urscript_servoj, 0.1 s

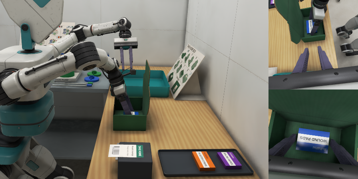R joints 116 6 -115 94 -88 66 88, 512 10 27, 37 -2 -93, -3 -100 1, 121. L joints 123 55 -106 82 -45 85 -63, 499 233 201, 5 -55 -83, -100 -1 -6, 31. Torso joints 237. Camera 431 -1148 564, 7 94 -33, 100 -7 3
servoj([2.0223, 0.1071, -2.0111, 1.6362, -1.5272, 1.1525, 1.5324]) # right
rq_move(15) # right
servoj([2.1409, 0.9605, -1.8556, 1.4239, -0.7886, 1.4850, -1.0944]) # left
rq_move(192) # left
set_torso([0.237])

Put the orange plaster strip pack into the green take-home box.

servoj([2.0555, 0.1189, -1.9784, 1.6294, -1.4883, 1.1893, 1.5015]) # right
servoj([2.1422, 0.9622, -1.8553, 1.4270, -0.7890, 1.4846, -1.0931]) # left
